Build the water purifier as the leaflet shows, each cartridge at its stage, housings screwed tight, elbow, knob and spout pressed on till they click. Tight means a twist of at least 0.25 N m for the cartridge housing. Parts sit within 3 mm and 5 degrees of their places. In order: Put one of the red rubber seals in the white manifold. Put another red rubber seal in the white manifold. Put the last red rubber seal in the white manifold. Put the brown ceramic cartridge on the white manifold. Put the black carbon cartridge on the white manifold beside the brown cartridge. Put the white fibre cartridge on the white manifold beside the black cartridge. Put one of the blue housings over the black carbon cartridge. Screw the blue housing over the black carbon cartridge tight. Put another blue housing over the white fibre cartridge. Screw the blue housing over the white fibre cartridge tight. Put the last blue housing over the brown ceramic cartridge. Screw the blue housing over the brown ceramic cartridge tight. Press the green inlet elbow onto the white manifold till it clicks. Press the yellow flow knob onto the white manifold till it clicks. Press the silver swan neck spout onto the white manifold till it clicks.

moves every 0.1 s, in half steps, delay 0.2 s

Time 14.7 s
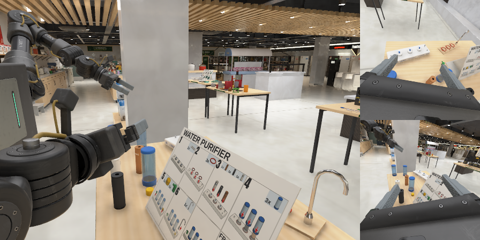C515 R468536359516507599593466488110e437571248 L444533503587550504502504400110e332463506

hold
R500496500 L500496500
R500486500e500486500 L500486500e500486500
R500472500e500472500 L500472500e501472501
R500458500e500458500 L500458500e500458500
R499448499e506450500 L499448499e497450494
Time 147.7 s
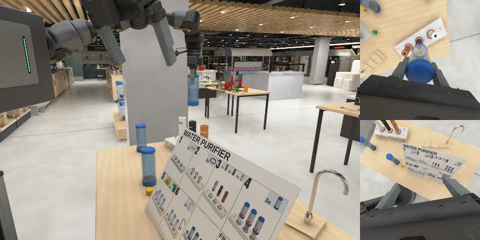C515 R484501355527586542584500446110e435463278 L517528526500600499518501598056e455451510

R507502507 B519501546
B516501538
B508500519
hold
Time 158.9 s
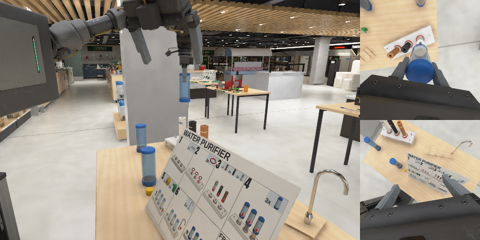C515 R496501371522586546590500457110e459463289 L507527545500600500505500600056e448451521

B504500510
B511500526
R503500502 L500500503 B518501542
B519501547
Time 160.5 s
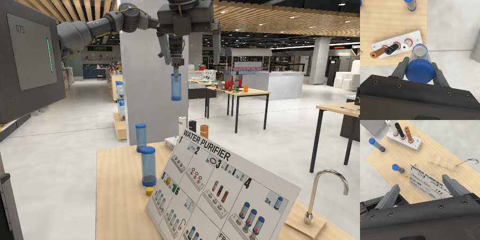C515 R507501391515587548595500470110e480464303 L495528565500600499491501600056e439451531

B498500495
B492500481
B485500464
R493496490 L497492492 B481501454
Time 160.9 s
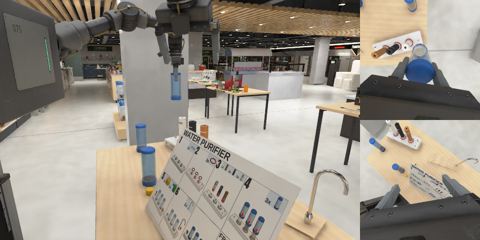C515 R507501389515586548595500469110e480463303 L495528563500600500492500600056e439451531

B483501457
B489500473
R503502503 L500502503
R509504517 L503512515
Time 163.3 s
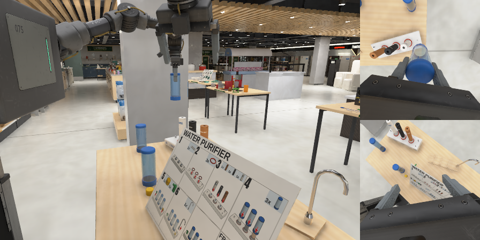C515 R506501390515586548595500470110e481463303 L493527565500600500491500600056e439451531

hold
hold
hold
hold
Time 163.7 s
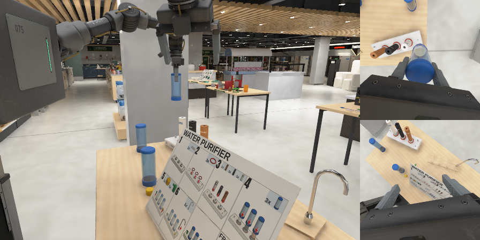C515 R507501391515587548595500470110e480464303 L495528565500600499491501600056e439451531

hold
B497500494
B491500479
L499498499 B484501462
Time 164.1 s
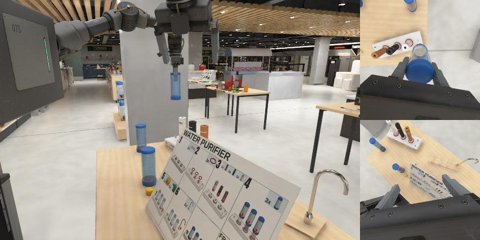C515 R506501389515586548595500470110e480463303 L494527563500600500491500600056e439451531

R491496489 B481501455
L495488485 B484501462
B491500479
R505502509 L502504507
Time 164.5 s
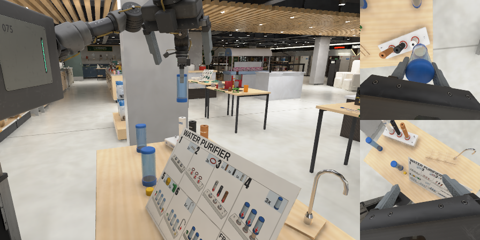C515 R500501377520587546592500461110e465463293 L504528552500600499501501600056e446451523

L505512519
hold
hold
L494490488
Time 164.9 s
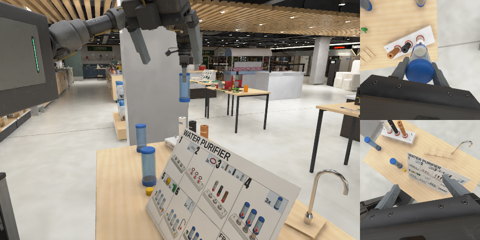C515 R496501371521586546591500458110e459464289 L507527546500600500504500600056e448451521

hold
hold
hold
hold
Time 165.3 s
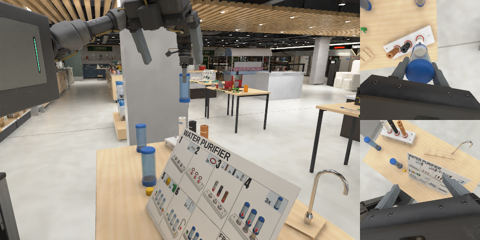C515 R496501371522586546591500458110e459463289 L506527545500600500504500600056e448451521

hold
B501500502
B506500514
B513500531
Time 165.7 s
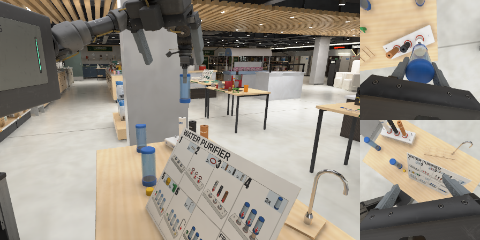C515 R497501372521586545591500458110e459463289 L507528547500600499504501600056e448451521

R505502507 L502504507 B518501543
B519501543
B514500530
hold
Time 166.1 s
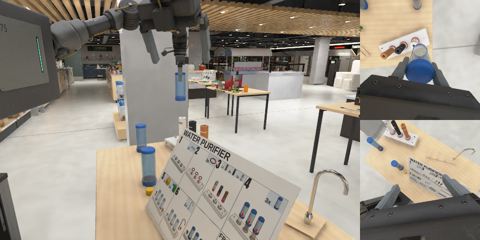C515 R502501381518586548594500465110e472463297 L499527556500600500497500600056e443451527

R490494484 L493486484
hold
hold
hold
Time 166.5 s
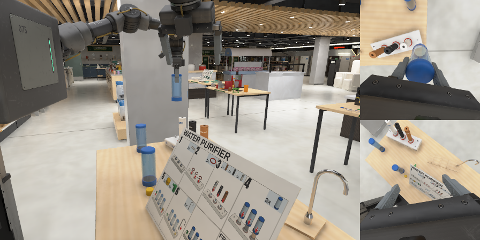C515 R508501391515587548595500470110e481463303 L495529565500600499491501600056e440451531

L506510511
hold
hold
hold
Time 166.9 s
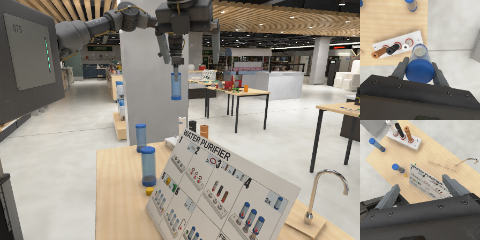C515 R507501390515586548595500470110e480463303 L495528564500600500492500600056e440451531

hold
hold
B496500492
B490500476
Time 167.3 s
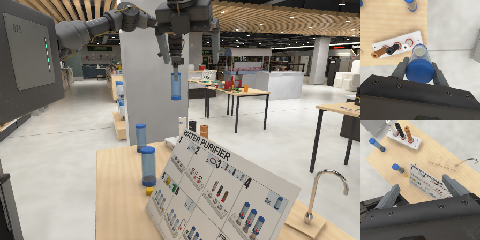C515 R507501389515586548595500470110e480463303 L495527563500600500492500600056e440451531

L499496496 B483501460
R493496487 B481501454
L495490488 B484501461
B492500481
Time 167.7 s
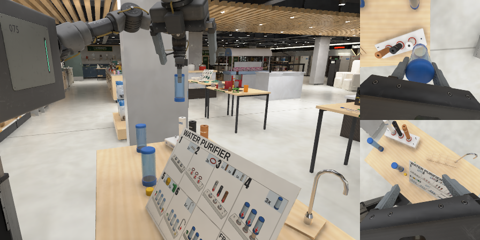C515 R503501383518587547593500464110e471463296 L501529557500600499497501600056e443451527

R505502509 L504506508
L507512518
hold
hold
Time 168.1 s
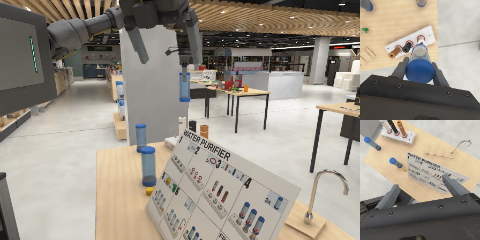C515 R495500369522586546590500457110e458463288 L507526544500600500505500600056e448451520

hold
R493498489
hold
hold
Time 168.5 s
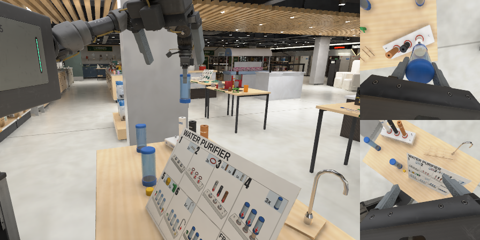C515 R497501372521586546591500458110e459463289 L507528546500600499504501600056e448451521

hold
hold
B502500504
B507500517
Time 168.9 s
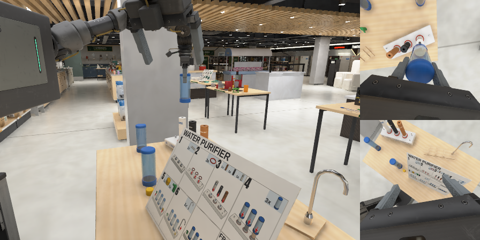C515 R497501372521586546591500458110e459463289 L507528546500600500504500600056e448451521

B515500535
R505502507 L502504507 B519501546
B518501543
B511500527
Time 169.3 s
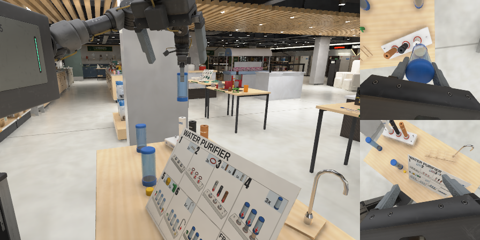C515 R500500376520586547592500462110e467463294 L502526551500600500500500600056e445451525

hold
L493486484
hold
hold
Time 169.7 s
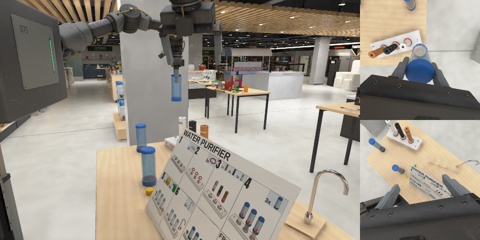C515 R508502393515587547595500470110e481463304 L495529567500600499491501600056e439451532

hold
hold
hold
R496498496
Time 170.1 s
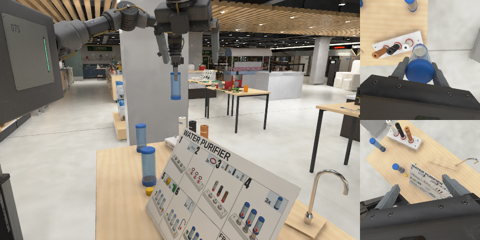C515 R507501389515586548595500470110e480463303 L495527563500600500491500600056e439451531

hold
hold
B499500499
B495500489
